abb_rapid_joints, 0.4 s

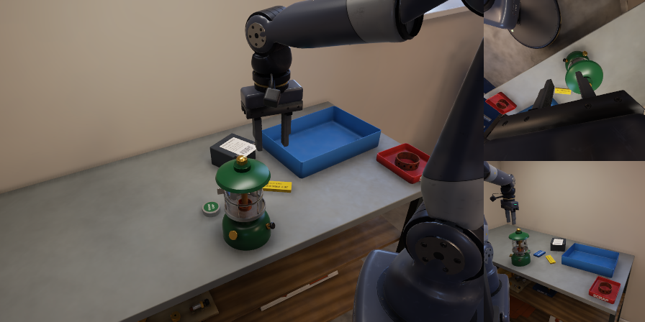R joints 25 10 94 0 77 34, 381 -145 331, 0 0 -100, 85 53 0, 46. Torso joints 543. Base. Camera 232 449 710, 28 -77 -57, -95 -31 -6
MoveAbsJ [24.6,9.9,93.6,0.2,76.7,33.6], vmax, fine, tool0;
g_MoveTo 45.6;
Set_torso [543.5];
Set_base [0.0,0.0,0.0];

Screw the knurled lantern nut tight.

Stop;
